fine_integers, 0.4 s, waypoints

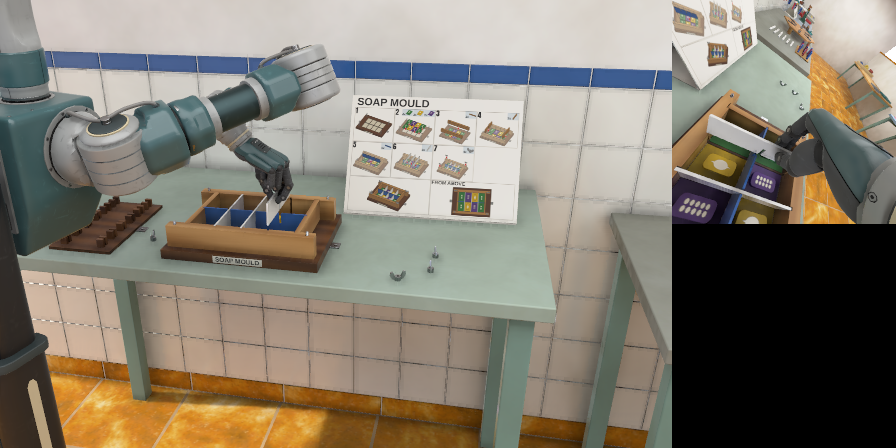R 507 -159 123, 6 -6 -100, 18 -98 7, 0, tips 14 38 124, 23 52 126, 7 54 125, -10 42 56, -22 42 51. Base. Camera -636 -881 669, 81 41 -42, 45 -89 -1
50674,-15859,12255,30612,2879,758,0,1439,3850,12381,2339,5210,12603,662,5399,12464,-990,4239,5591,-2189,4165,5058,0,0,0

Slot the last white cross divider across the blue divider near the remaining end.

50690,-15845,12102,30437,2481,1039,0,1591,4944,11971,2203,4498,12378,578,4990,12241,-1000,4257,5570,-2153,4167,5053,18,11,6
